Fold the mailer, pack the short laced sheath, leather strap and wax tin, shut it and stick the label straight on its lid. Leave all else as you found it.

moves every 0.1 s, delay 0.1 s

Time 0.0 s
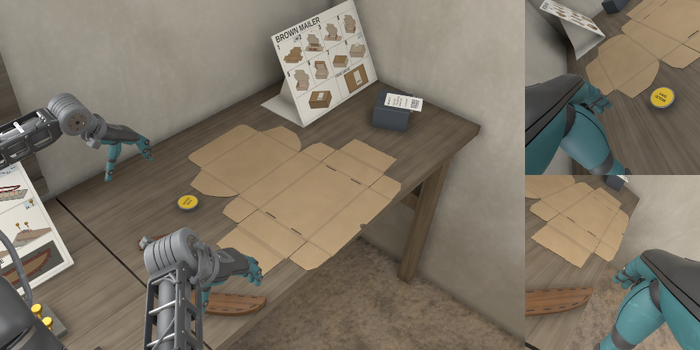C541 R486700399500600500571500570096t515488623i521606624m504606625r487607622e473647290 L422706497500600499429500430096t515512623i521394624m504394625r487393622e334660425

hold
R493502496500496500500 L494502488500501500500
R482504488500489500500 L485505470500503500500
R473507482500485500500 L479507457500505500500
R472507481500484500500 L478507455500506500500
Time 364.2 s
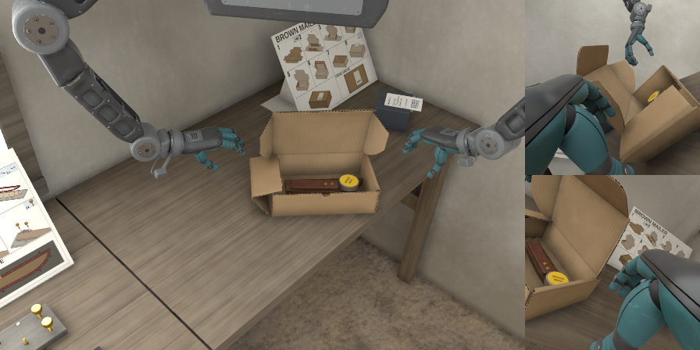C541 R604704502479595524444468577071t515504625i521589626m504589625r487590622e650584448 L483708509554578531420559491068t515495625i521412625m504412625r488411621e398605484

R501500500e509498517
R501500500500500499500e508498516
Re507497515
Re506499515
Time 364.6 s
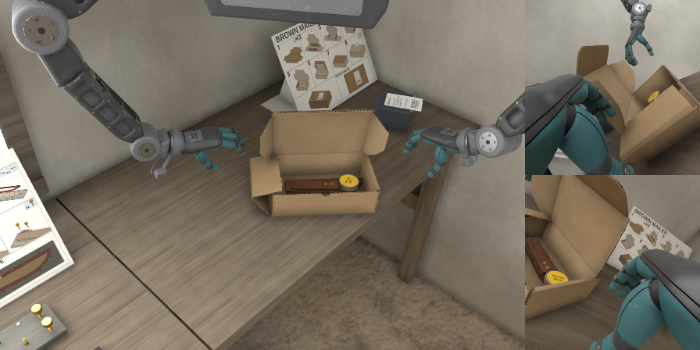C541 R604704502479595524444469577071t515504625i521589626m504589625r487590622e654583455 L483708509553578531420559491068t515495625i521412625m504412625r488411621e398605484

Re505500514
Re505499513
R495501493498503500500t500502500i500499500m500499500r500497500 L501501496500501500500t500503500i500497500m500497500r500497500
R484502478496508499500t500508500i500496500m500497500 L504502489502504499500
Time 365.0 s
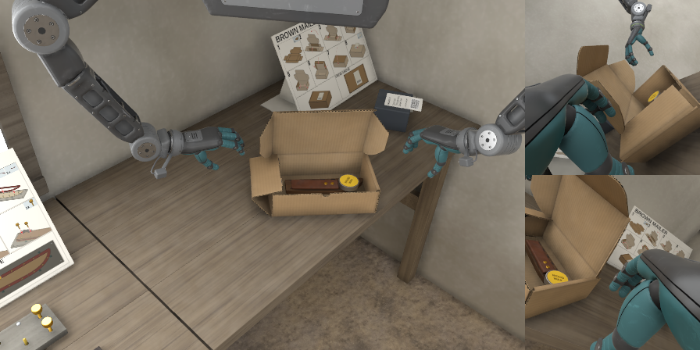C541 R604704502480595524444469577070t515504625i521589626m504589625r487590622e657582461 L483709509554578531420559491068t515495625i521412625m504412625r488411621e398605484

R470502469494512497500t500503500i500499500m500499500e493505485 L507503484503506498500
R459503476494514496500t500510500i500494500m500496500e488513481 L509504485502506498500
R451504487494515497500t500498500i500499500m500499500e482521476 L511504489502506498500
R448504490493514497500 L511504490502505499500
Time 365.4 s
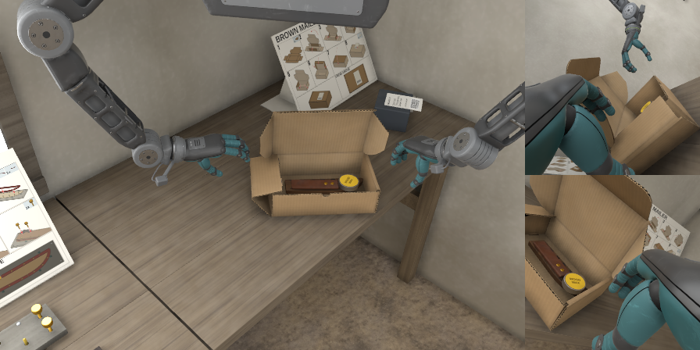C541 R590706492487597519459478588059t515512625i521585626m504586625r487587622e654585456 L486710503558576529421561499073t515497625i521409625m504409625r487409621e400608484

R449504495493513497500i500502500 L511504492502505499500
R450505505494513497500 L513504496502504499500
R450505514495512497500 L513503499502503499500
R451505516495512497500 L512502499501503499500
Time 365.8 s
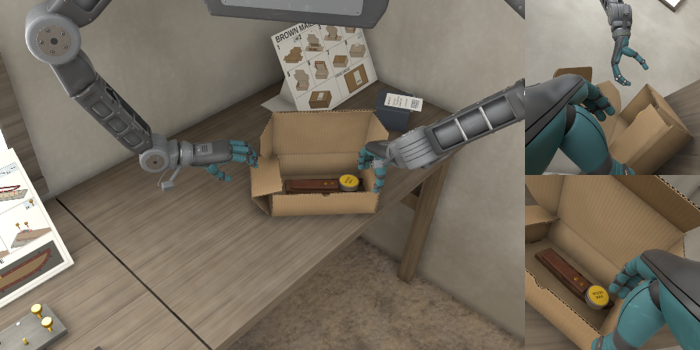C541 R568708492494599511477488597064t515507625i521586626m504586625r487587622e641597443 L492711500561574528422562507073t515497625i521409625m504409625r487409621e402611485

R452505519495511497500 L509502499501503499500
R453505523495510497500 L506502498501502499500
R463503521496507498500 L503501497
R481501510 L501500499500501500500
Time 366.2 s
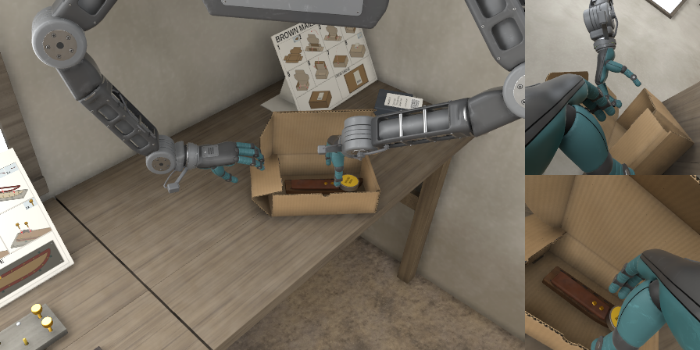C541 R548710500499600504493496600064t515507625i521586626m504586625r487587622e620612436 L495712499563572527423563510073t515497625i521409625m504409625r487409621e404614486

hold
R502500500
hold
R502509506
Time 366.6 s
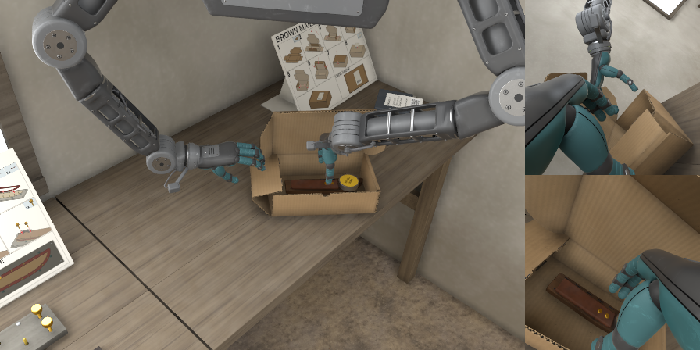C541 R545710502500600503494497600064t515507625i521586626m504586625r487587622e615615436 L496712499564573526423563511073t515497625i521409625m504409625r487409621e404614486

R504527516
R506538524
R505538524
R505533518
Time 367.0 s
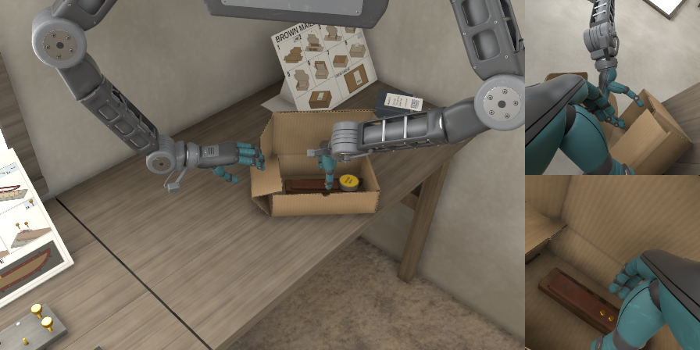C541 R547722509500600503494497600064t515507625i521586626m504586625r487587622e612621441 L495712499563573527423563511073t515497625i521409625m504409625r487409621e404614486

R503528513
R502523508
R500519504
R500514501
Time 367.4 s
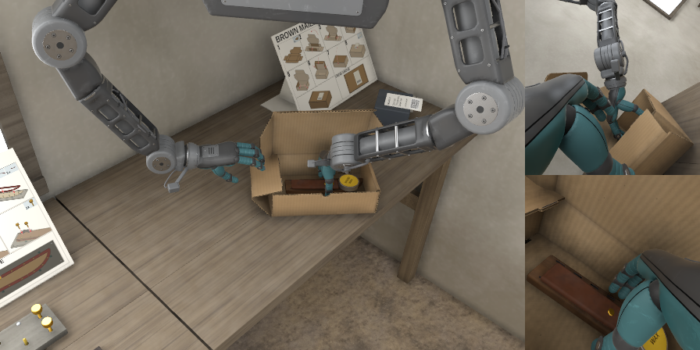C541 R548734514500600503494497600064t515507625i521586626m504586625r487587622e607627447 L496712499563573527423563511073t515497625i521409625m504409625r487409621e404614486

hold
R500501500
Rt500505500i500496500m500495500r500495500
hold
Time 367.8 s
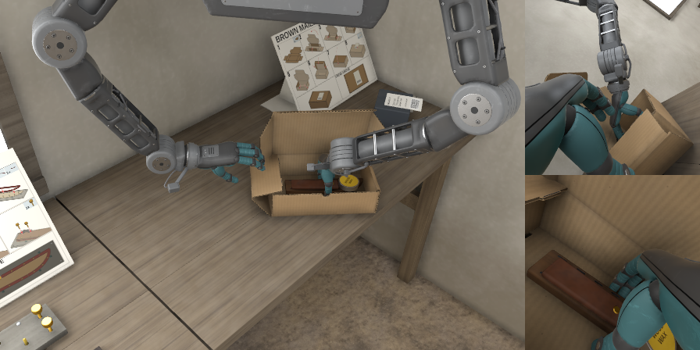C541 R548736515500600503494497600065t515507624i521586626m504586625r487587622e606628448 L496712499564573526423563511073t515497625i521409625m504409625r487409621e404614486

Ri499500500m500495500r500495500
R501501500i500502500m500501500r500495500
Rt501505500r500495500
Rt501500500m500499500r501500500
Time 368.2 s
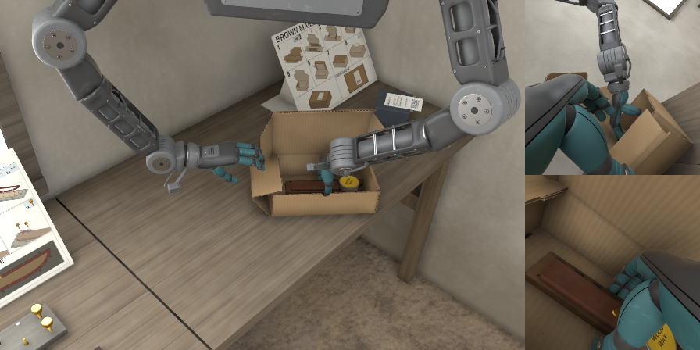C541 R548736514500600503494497600062t515508624i521585626m504583626r487581622e606628449 L496712499564573526423563511073t515497625i521409625m504409625r487409621e404614486

Rt501506500i500497500m500497500r500499500
Rt501513499i500493499m500495499r500498499
Rt501521498i499489499m500494498
Rt501523497i500489499m500493499r500497500
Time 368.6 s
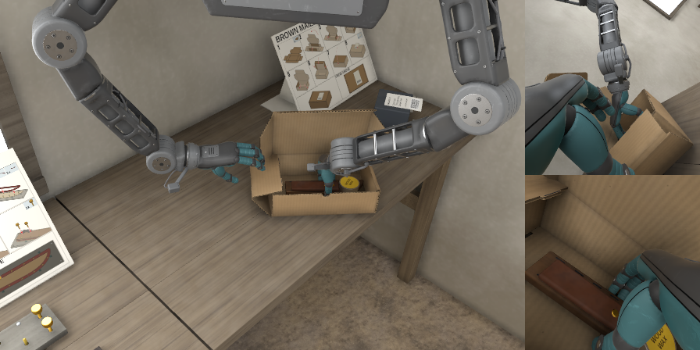C541 R548736514500600502494498600053t515513624i521581625m504580625r487579621e606628448 L496712499564573526423563511073t515497625i521409625m504409625r487409621e404614486

Rt501519497i500489499m500491499r500497500
Rt501519497
Rt501520497i500489499m500492499r500497500
hold
R501500500501499500500
R503499498501496500500
R504499497501493500500
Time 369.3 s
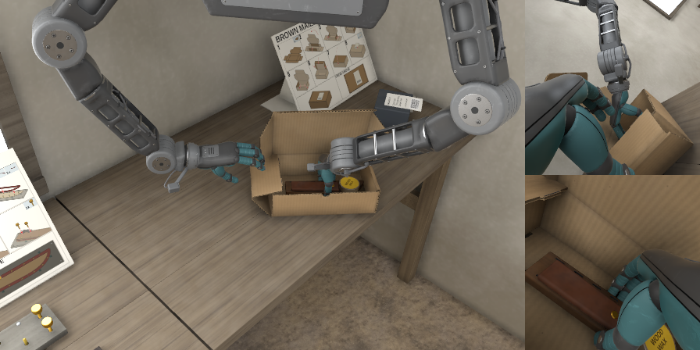C541 R548736514500600503493497600047t516515624i521577625m504577625r487577622e606628449 L496712499564573526423563511073t515497625i521409625m504409625r487409621e404614486

R505499497500492500500
R504499497500491500500
R504500497500491500500
R504500497500491500500
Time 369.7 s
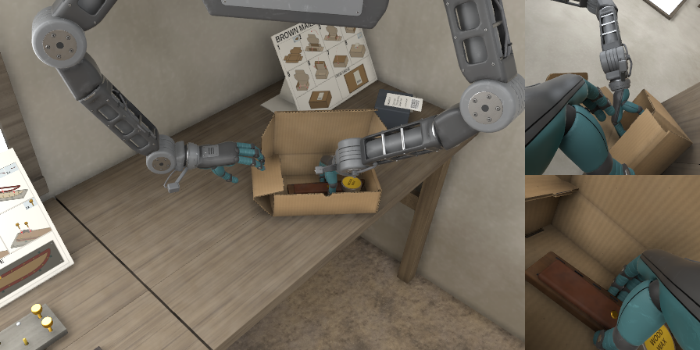C541 R550736513499600503482497598047t516516624i521578625m504577625r487577622e611627450 L496712499564573526423563511073t515497625i521409625m504409625r487409621e404614486

R504500497500491500500
R504501498500493500500
R502502499
R501504500500499500500t499520496r500497499
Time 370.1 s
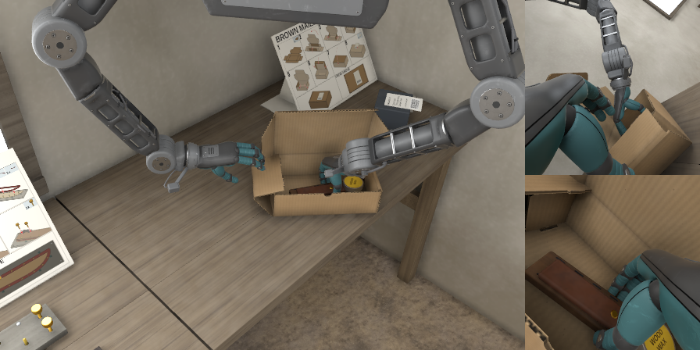C541 R551736512499600503469497595047t516516624i521578625m504577625r487577622e615626452 L496712499564573526423563511073t515497625i521409625m504409625r487409621e404614486

R501506500
hold
R501506499
hold
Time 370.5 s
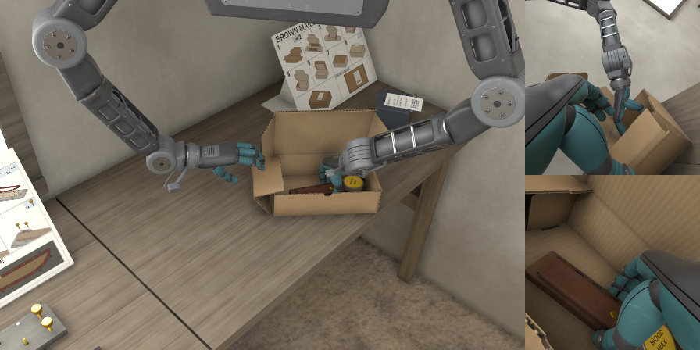C541 R551736512499600502469497595047t517516624i521578625m504577625r487576621e616626452 L496712499564573526423563511073t515497625i521409625m504409625r487409621e404614486

hold
L508508501499499502500t500498500i500502500m500501500r500501500
L517517502498499503500t501492500i500506500m500503500
L522520502498499503500t500497500i500503500m500502500
L521518502498499504500t500496500i500504500m500505500r500506500
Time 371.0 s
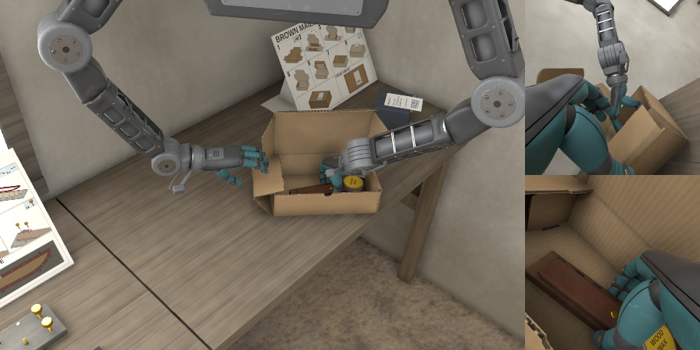C541 R551736512499600502469498595047t516516624i521578625m504577625r487576621e616626452 L499716499562574526422562509069t515495625i521412625m504410625r488409621e408617486

L520509501497498510500t500498500i500503500m500502500
L520500501497496516500t500491500i500506500m500503500r500507500
L520494500498495519500t500499500i500502500m500501500r500506500
L522494500498495520500t500494500i500503500m500502500
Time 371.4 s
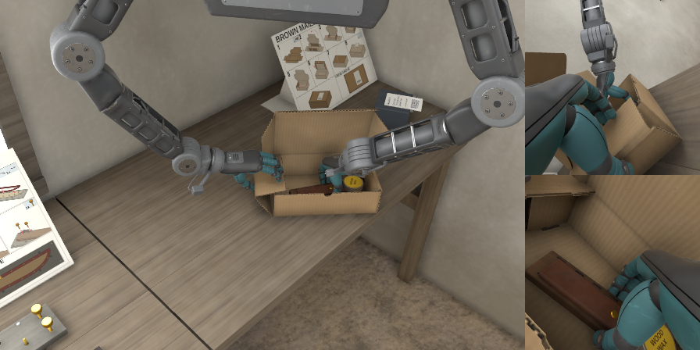C541 R551736512499600502469498595047t516516624i521578625m504577625r487576621e616626452 L508721500549583525414550504060t515490625i521417625m504414625r488415621e412620483

L521496501498496519500t501488499i500507500m500504500
L518498501499496516500t501480497i500510499m500506499
L511500500
L506500499500500500500t500504500i500494501m500500501r500498500
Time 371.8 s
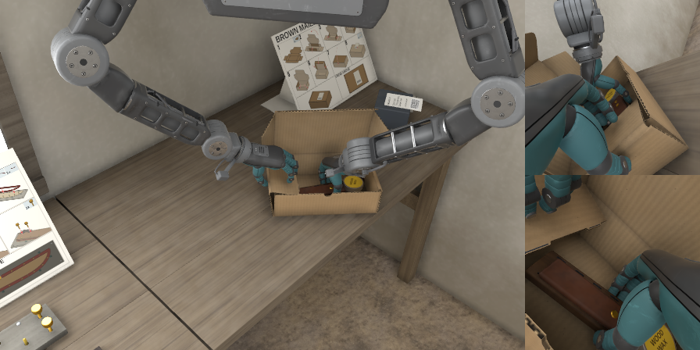C541 R551736512499600502469498595047t516515624i521578625m504577625r487576621e616626452 L516720501523594526403524497048t515484624i521424625m504418625r488420621e416619475

R501506500 L504500500500501496500t500507500
L504501500500501496500t500507500
L502504501500499501500t500503500i500498500
L502505501499498507500
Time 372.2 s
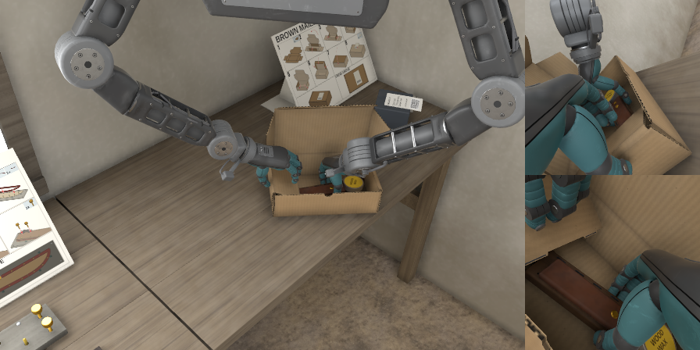C541 R551736512499600502469498595047t516515624i521578625m504577625r487576621e616626452 L518720500525594525403526498057t515490624i521419626m504418626r488418621e418620476

L503505499499498509500
L502505500499498509500t501498500
L501503500499498506500t501497500
Lt501496500
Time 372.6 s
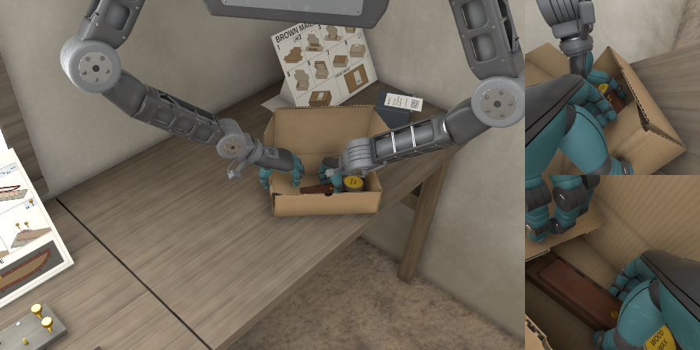C541 R551736512499600502469498595047t516515624i521577625m504577625r487576621e616626452 L518723500513596525401515494059t515492624i521418626m504418626r488418621e422621472

Lt501496500
L500500500t501495500
L500501500t500497500m500501499r500504500
L500503500500499503500t501485499i500508499m500505499r500506500
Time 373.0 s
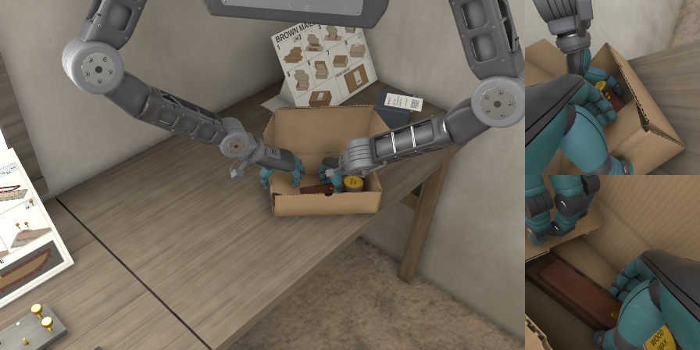C541 R551736512499600502469498595047t516515624i521577625m504577625r487576621e616626452 L518723501511596525401513494058t515491624i521418626m504418626r488418621e423621471

L499506500500498507500t502472496i500515498m500508498
L499508499499498508500t503466493i499518497m500509498
L500508500499498507500t503470493
L502507500499498505500t504480495i500504499m500502500
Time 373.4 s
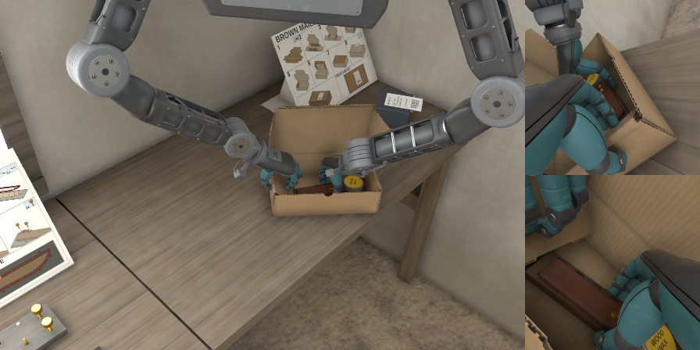C541 R551736512499600502469498595047t515515624i521577625m504577625r487576621e616626452 L516726500501597524400503491031t514476623i520433624m504427623r488424621e426621468

L504507500500499504500t503493499i500496501m500497501
L504507500500499504500t503501501i501492502m500495502
L504507500499499504500t502499500i500495501m500496501
L501506500499499505500t503485496i500506498m500502499
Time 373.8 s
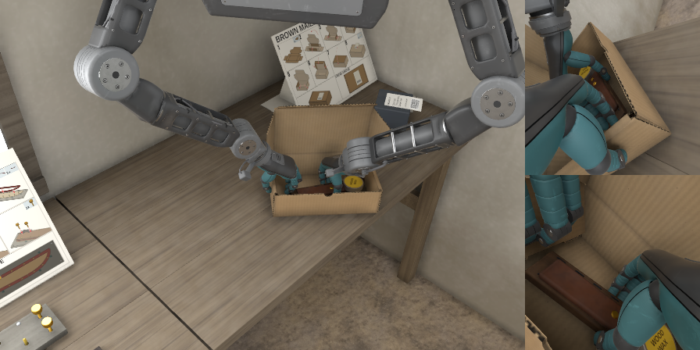C541 R551736512499600502469498595047t516515624i521577625m504577625r487576621e616626452 L516728500493597523401495489036t515477623i521428625m504425625r488424621e430622466

L499506500500498505500t503471491i500516496m500507498e514499491
L499506499500498505500t503472490m500507498e515499491
L502505499499499505500t504468488i500518495m500513498r500509500e513500494
L504504500t505470488m500512498r500512500
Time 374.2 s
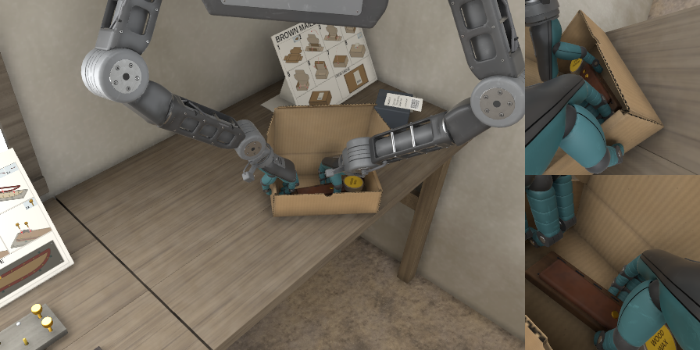C541 R551736512499600502469498595047t515515624i521577625m504577625r487576621e616626452 L514731500484596523402487487017t514467621i521440622m504431623r488424621e435621463

L506503500500499501500t505472488i499511496m500510498r500511500
L506503501t506471487i499509497m500507499r500508500
L505504501t506470487i499510497m500505500r500506500
L504505501500500500500t506469486i500512496m500505500r500505500
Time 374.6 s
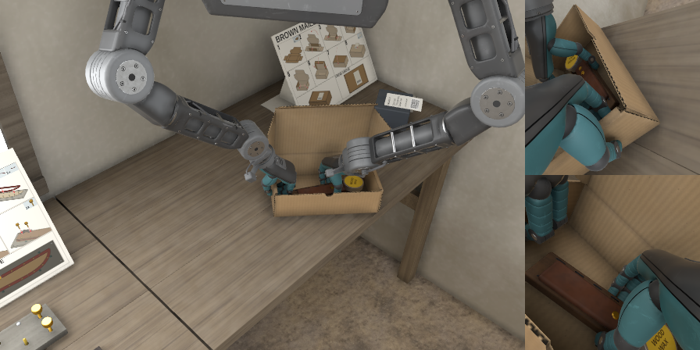C541 R551736512499600502469498595047t514515624i521577625m504577625r487576621e616626452 L514731500481596522402484486005t513464621i520446621m504444621r488438622e438621461

Lt506469485
L503506501t506468484
Li499511495
hold
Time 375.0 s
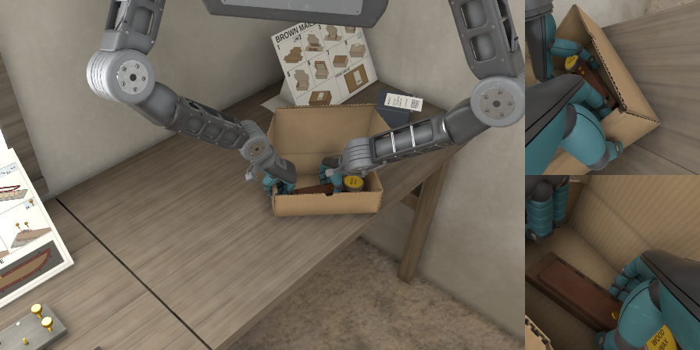C541 R551736512499600502469498595047t514515624i521577625m504577625r487576621e616626452 L514731500481596522402484486004t514465622i522447622m504445622r488442621e438621461

hold
L502506501
hold
L501506501
L500505501
L499505501
L498504501
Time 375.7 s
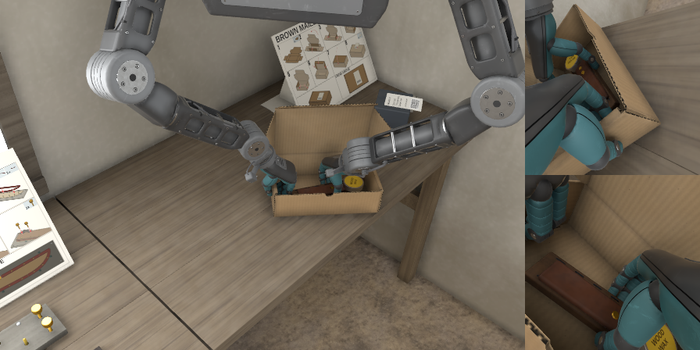C541 R551736512499600502469498595047t514515624i521577625m504577625r487576621e616626452 L514731500481596522402484486004t514465622i522447622m504445622r488442621e438621461

hold
hold
L498506504503502495500t505472487i498510496
L497507507506504490500t504478491i499507498m500502500
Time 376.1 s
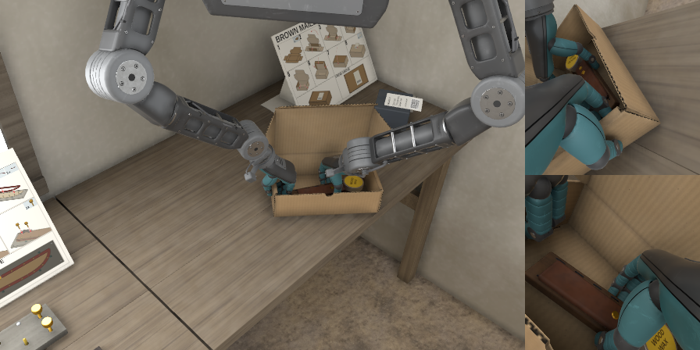C541 R551736512499600502469498595047t514515624i521577625m504577625r487576621e616626452 L514731500483596522402485486004t514464622i521446622m504445622r488442621e437621461

L496507510509504489500t504481493i499504499m500499500
L497508513512503491500t503484494i500504499m500499500
L499507513515502495500t500488496i500504498r500503499
L500506513517500499500t499491497i500505498
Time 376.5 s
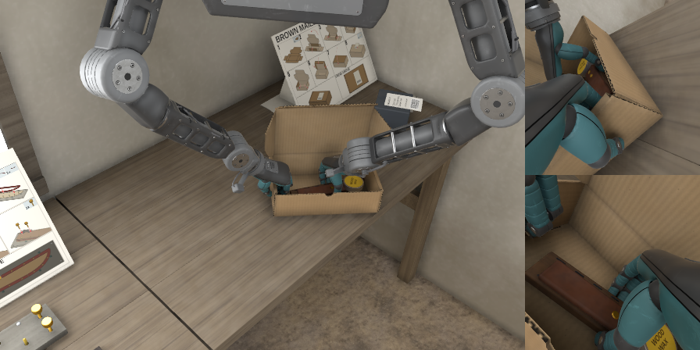C541 R551736512499600502469498595047t514515624i521577625m504577625r487576621e616626452 L513733503498593536400501491005t517462622i521443623m504442623r487441622e435620461

L500505510517500501500t498492498i500504499
L499505507515500501500r500502499
L499505506513500501500t498490497i499505499m500503500e531498494
L499504505512500501500e522502500
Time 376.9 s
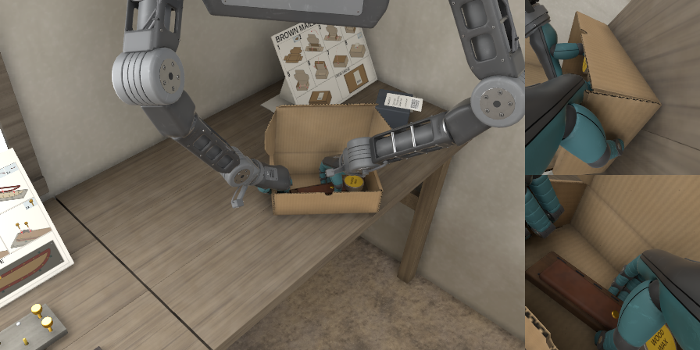C541 R552736512499600502469498595047t515516624i521578625m504577625r487577621e616626452 L513734506498583556400503491006t515464622i521444623m504442623r487442621e453617452

L499504506512500501500e517504503
L499505506511500501500r501501500e513506506
L498506505508500501500e509506506
Lt501488497i500503499m500501500r500501500e506506505
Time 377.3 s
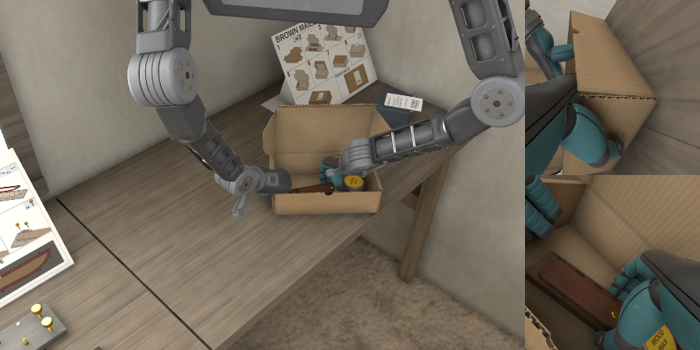C541 R552736512499600502469498595047t515516624i521578625m504577625r487577621e616626452 L514734507496575566400503491006t516465623i520445623m504443624r488442621e460617451

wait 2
Lr500502499
hold
Lt500491497i500502499r500501500
Lt500497499i500501500m500501500
Lt500501500i500499500m500499500r500499500
Lt500503500i500497500m500496500r500496500
Lt500504500i500494500m500494500r500494500
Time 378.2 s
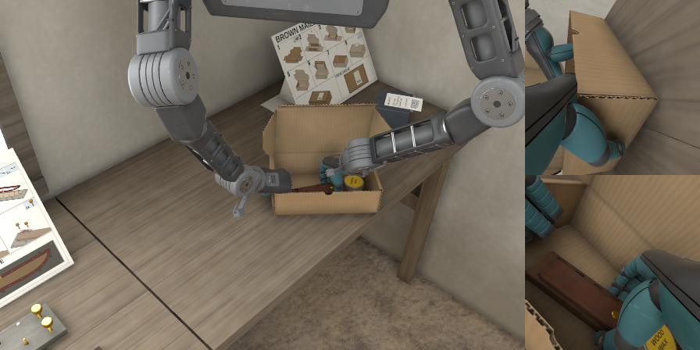C541 R552736512499600502469498595047t515516624i521578625m504577625r487577621e616626452 L514734507496575566400503491008t516466624i520444624m504443624r487442621e460617451

Lt499509500i500490501m500490501r500489500
Lt499509500i500490501m500491501r500491500
Lt499506501
Li500496501
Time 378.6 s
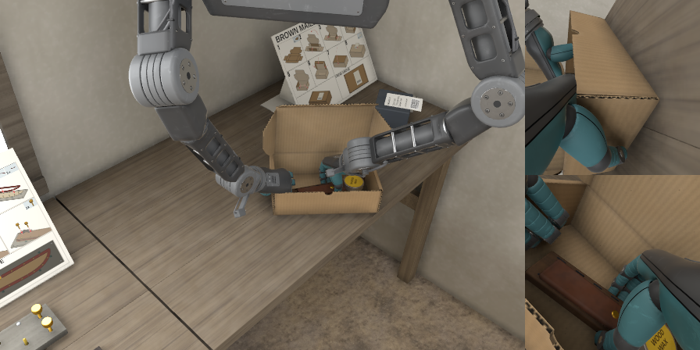C541 R552736512499600502469498595047t515516624i521578625m504577625r487577621e616626452 L514734508496574567400503491026t515474624i520434624m504433625r487432621e460617451

hold
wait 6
L495504502503500501500t500505500i501495500m500494500r500494500
L495493503498500501500t500507500i501492500m500492500r500492500e485497498
L496479503491501500500i500493500
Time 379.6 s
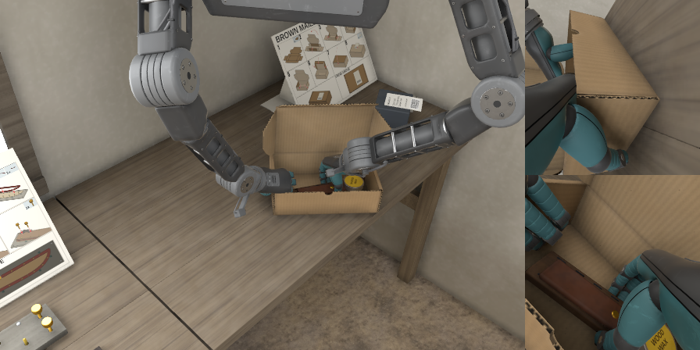C541 R552736512499600502469498595047t515516624i521578625m504577625r487577621e616626452 L514734508496575566400503491034t515478625i521429625m504429625r487428621e460617451

L498462497487501498500
L499452489486500497500t500504500i500496500m500496500r500496500
L488455484487500494500t500513500i500488500m500488500r500488500
L476464481489500489500
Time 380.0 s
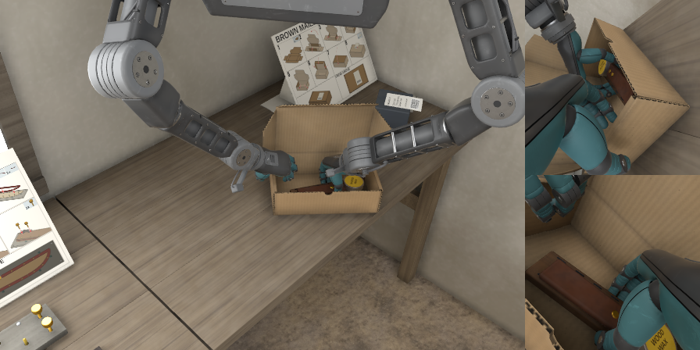C541 R552736512499600502469498595047t515516624i521578625m504577625r487577621e616626452 L513720506497585552400502491048t515484625i521422625m504422625r487421621e441610448

L465472477491500484500
L460476477493500481500
L463476488493500479500
L471475500492500477500
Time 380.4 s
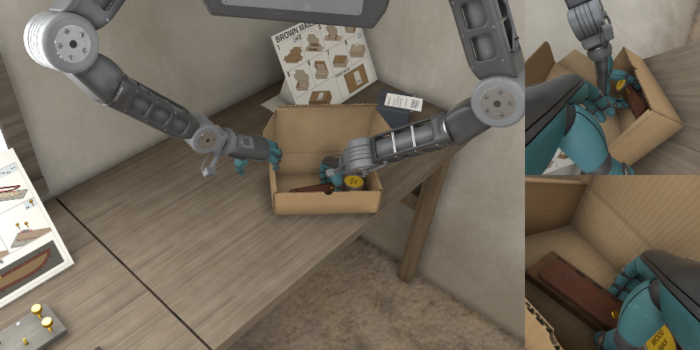C541 R552736512499600502469498595047t515516624i521578625m504577625r487577621e616626452 L500707496516591539403522489070t515496625i521411625m504411625r487410621e414599455

L476475509491500476500
L480475513491500476500
L489475521491500475500
L498475530490500475500
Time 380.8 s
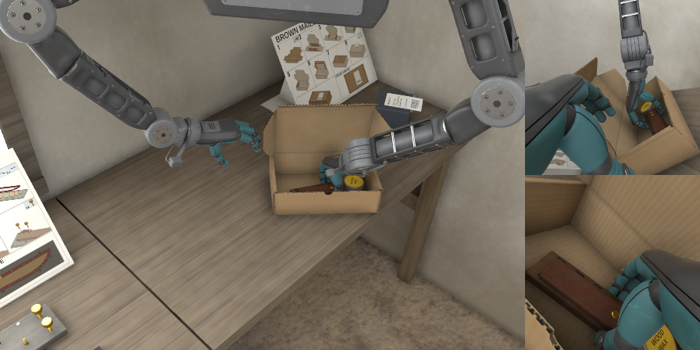C541 R552736512499600502469498595047t515516624i521578625m504577625r487577621e616626452 L491695498547584526416552484071t515496625i521411625m504411625r487410621e396594474

L505475536491500476500
L511477538491500477500
L521484538492500480500
L528490535495499485500
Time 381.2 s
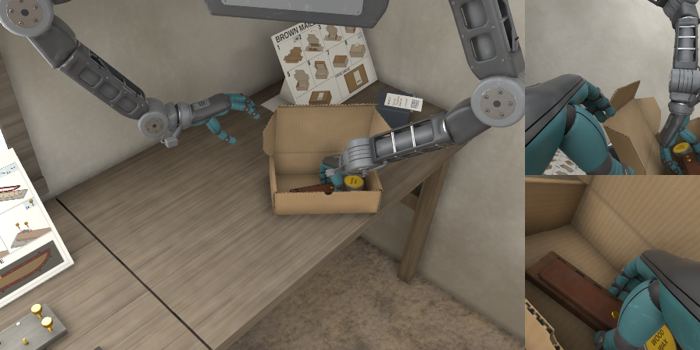C541 R552736512499600502469498595047t515516624i521578625m504577625r487577621e616626452 L494683512574566515439575474071t515496625i521411625m504411625r487410621e392599488

L521496521497499492500
L507498507499500497500
L499500500
hold
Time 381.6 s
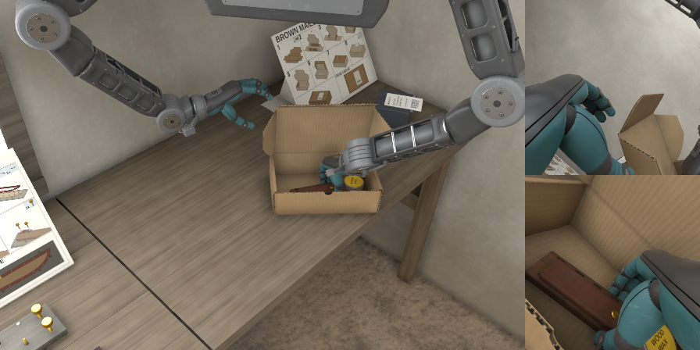C541 R552736512499600502469498595047t515516624i521578625m504577625r487577621e616626452 L503680522583555512450581470071t515496625i521411625m504411625r487410621e396607492

hold
hold
L499501499
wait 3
R500502499
R499499500
